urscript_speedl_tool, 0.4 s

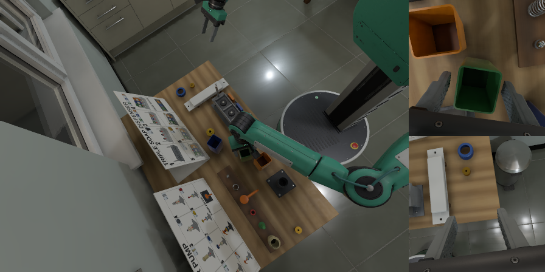R -112 732 721, -41 87 -29, -57 1 82, 55. L 26 871 213, 5 98 -20, -97 0 -24, 70. Camera 958, -16 94 31, 99 17 0

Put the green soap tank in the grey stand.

speedl(in_tool([0.000, 0.000, 0.000, 0.00, 0.00, 0.00]), a=5) # right
rq_move(128) # right
speedl(in_tool([0.001, 0.000, 0.002, 0.00, 0.00, 0.00]), a=5) # left
rq_move(186) # left
